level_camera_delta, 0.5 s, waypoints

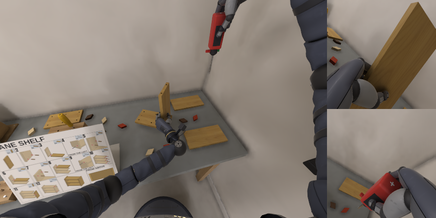R 200 119 487, 0 100 0, -17 0 99, 33, tips 26 28 123, 20 78 126, 3 75 125, -12 63 120, -28 71 109. L 13 521 447, 20 24 95, 95 20 -25, 11, tips 13 -34 124, 24 -62 127, 5 -59 125, -13 -55 120, -27 -54 109. Base. Head 0 47. Camera 672, 0 73 68, 100 0 0

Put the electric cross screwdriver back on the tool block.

R500498499500498501485t500547472i500463488m501487496r500500500l500500500 L504514498503498504489t505469486i496525489m500503499r500502499l500500500 B500500500
